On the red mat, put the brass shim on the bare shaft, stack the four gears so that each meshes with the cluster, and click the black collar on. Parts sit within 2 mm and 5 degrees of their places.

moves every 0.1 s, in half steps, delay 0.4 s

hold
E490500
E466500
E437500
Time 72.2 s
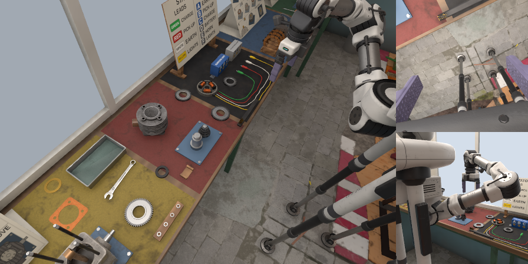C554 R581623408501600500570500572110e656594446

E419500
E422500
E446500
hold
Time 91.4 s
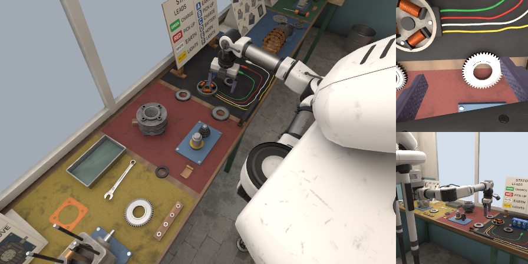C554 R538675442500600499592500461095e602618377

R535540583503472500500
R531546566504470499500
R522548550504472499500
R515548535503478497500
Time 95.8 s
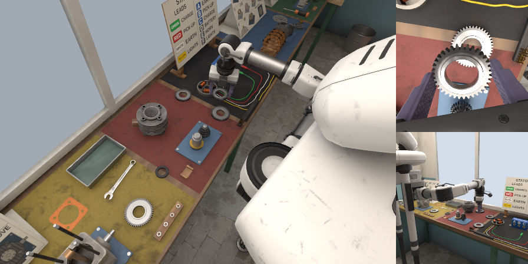C554 R533670422500600501598500482070e608615371

R446504396
R447518400
R456532416498498501500
R466540434
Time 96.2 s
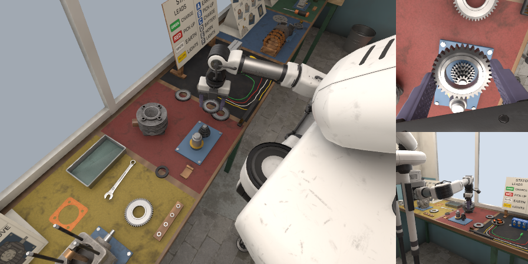C554 R522666400500600501599500484070e608612371

R476542457
R485536473
R494522490
hold
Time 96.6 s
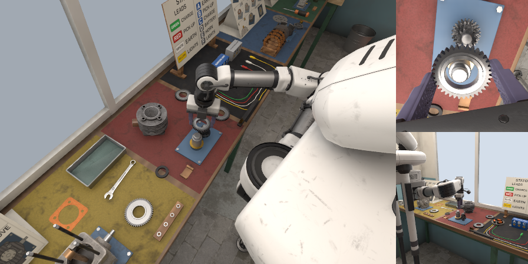C554 R513671382500600500599500485070e604610374

hold
hold
R500502500
R498506501
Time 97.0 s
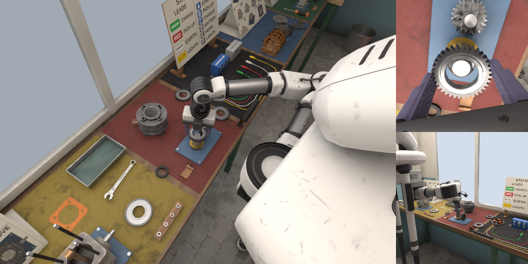C554 R510677377500600500599500485070e601613377

R498512501
R500516500
R502516499
R500514500
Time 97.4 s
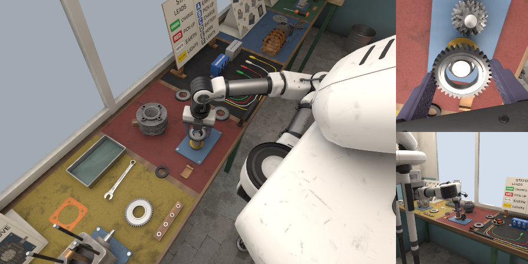C554 R510677377500600500599500485070e601613377

R500520500
R500526500
R500530500
R500528500
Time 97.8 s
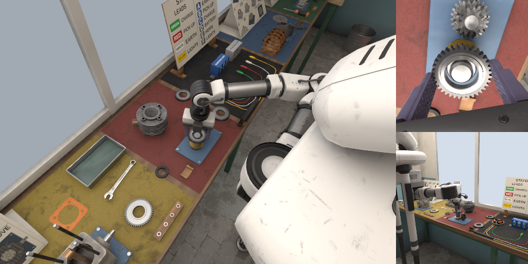C554 R510681377500600500599500485070e601615377

R500530500
R500528500
R501522502
R501514502
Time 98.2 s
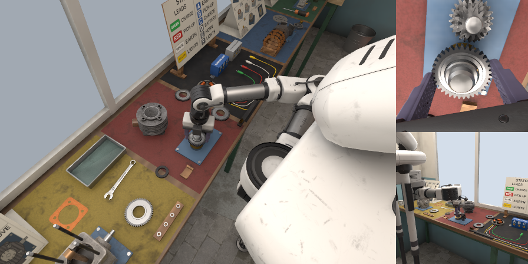C554 R510686377500600500599500485070e600617378

R500506500
hold
hold
R500500500500502500534
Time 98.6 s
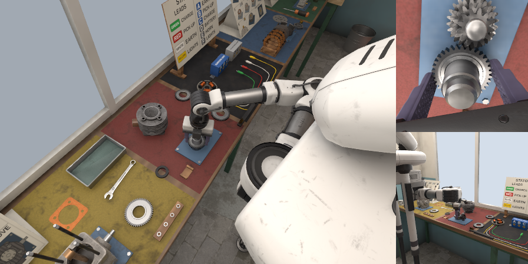C554 R510692377500600500599500485070e600620378

hold
hold
hold
hold
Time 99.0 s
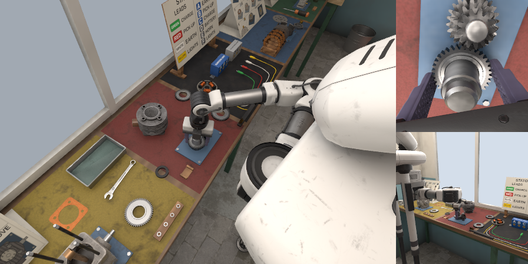C554 R510692377500600500599500485070e600620378

hold
R500496500
R501474502500502500500
R504450505500506500500e505482493
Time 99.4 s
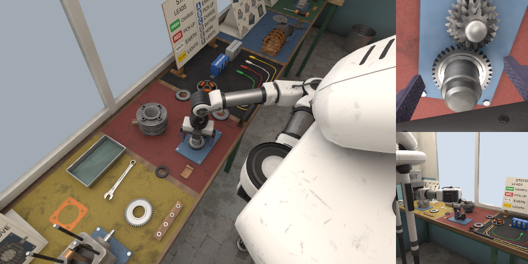C554 R510692377500600500599500484104e600620378

R506434516500514500500
R506434534500520500500
R502440560
R493450583500502500500
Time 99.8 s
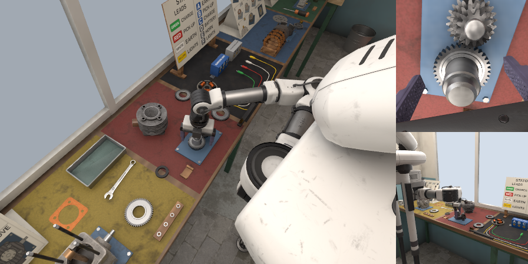C554 R510689377500600500599500483104e600619378

R483468597500494500500
R477484605500492500500
R476500606
R473510606
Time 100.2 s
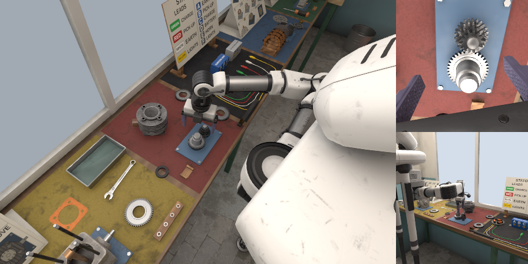C554 R511676386500600500597500474104e601614377

R470516606
R470520606
R470526606503502500500
R470534603
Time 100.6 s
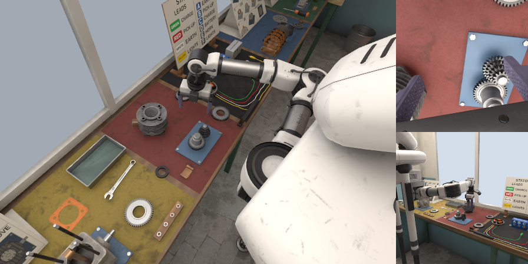C554 R506674408500600499597500478104e594613381

R471540597
R474548589501498502500
R478550575
R483554557503498500500
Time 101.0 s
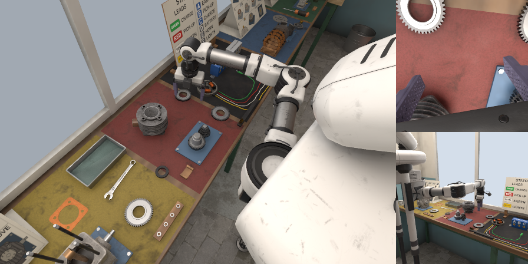C554 R500678429500600499597499477104e583617388

R489548536
R496540520503498500500
R498524507
hold
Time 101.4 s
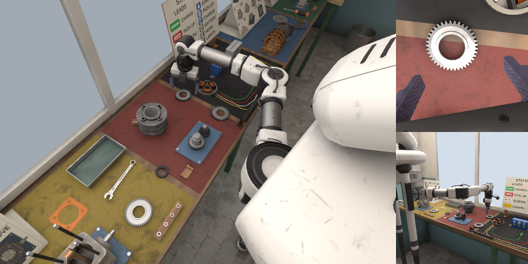C554 R495688446500600498597500478104e569623392

hold
hold
R501516502
R500532503
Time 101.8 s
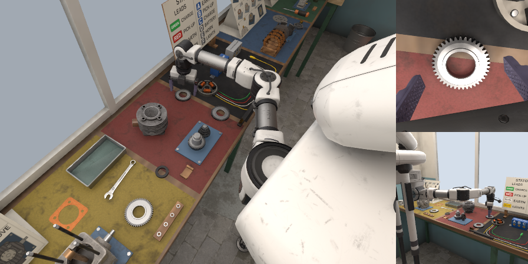C554 R494695449500600500598500479104e565627394

R498534501
R500522500
R500512500
R500504500
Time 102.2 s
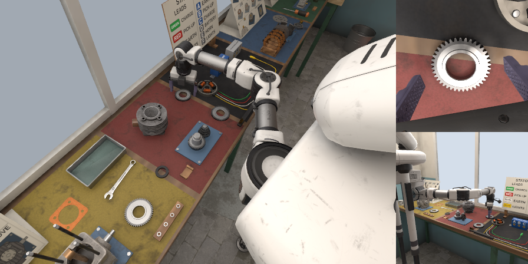C554 R494697449500600500598500479104e565627394

hold
hold
R500500500500500500460
R500500500500500500460
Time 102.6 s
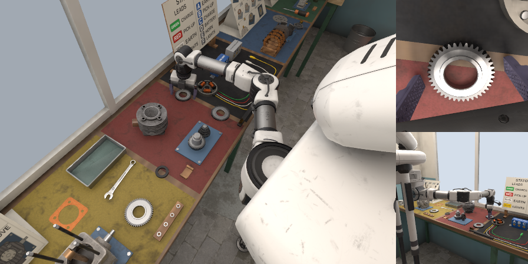C554 R494701449500600500598500479104e565630394

R500500500500500500460
hold
hold
R500500500500500500460
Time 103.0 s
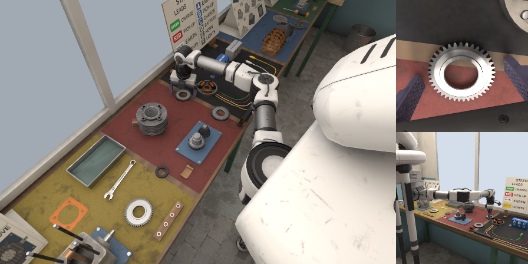C554 R494701449500600500598500479104e565630394

R500500500500500500460
R500500500500500500490
R502486496500500500490
R504462486500498500490
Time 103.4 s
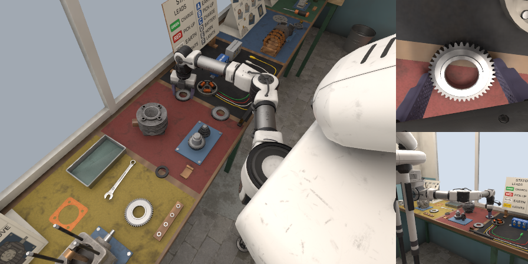C554 R494701449500600500598500479078e565630394

R508438467500496500500
R511424443500494500500
R518424423500494500500
R519430409499492498500
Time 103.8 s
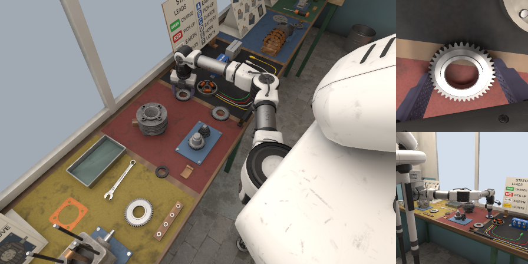C554 R494699449500600500598500479078e565630394

R521440402499492498500
R521448397499492498500
R523454395497494500500e556478473
R523458392497494500500
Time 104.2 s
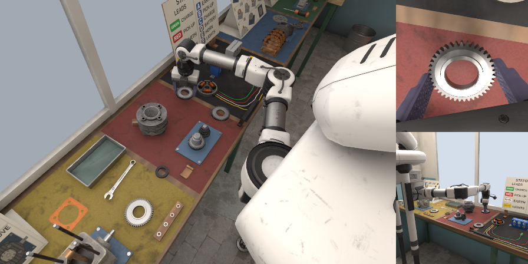C554 R497685437500600501598500483078e574622391

R524462391499492498500
R525466388499492498500
R523476390497494500500
R523494390497494500500
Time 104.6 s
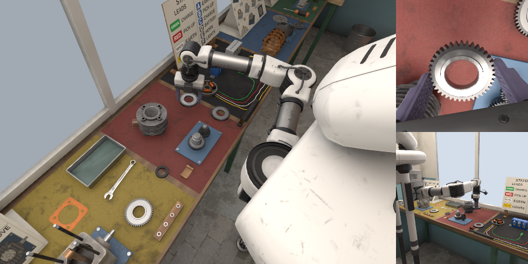C554 R502674416500600500599500488078e586615386

R521514399499494498500
R519530415499494498500
R514538440498494501500
R507538465498496501500
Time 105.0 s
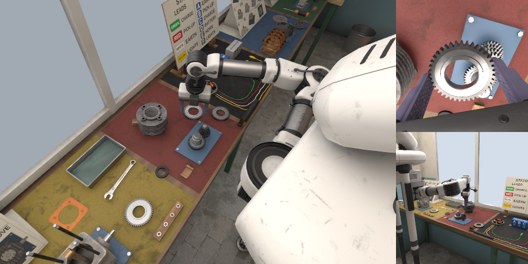C554 R507668394500600500600500493078e595610380

R504528483
R499514493
hold
R500498500
